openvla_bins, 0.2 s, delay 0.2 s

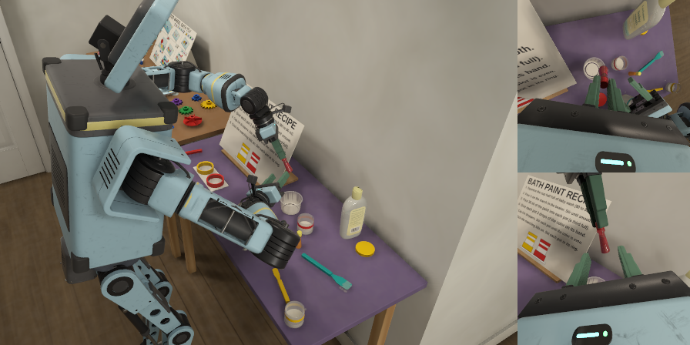R 67 14 1529, 49 -57 66, 74 -13 -66, 50. L 78 -62 1554, 45 82 36, -4 42 -91, 14. Base. Camera 1127, 0 -79 -61

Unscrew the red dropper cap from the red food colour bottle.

139 116 143 128 128 128 116 128 128 128 128 128 128 0 128 128 128
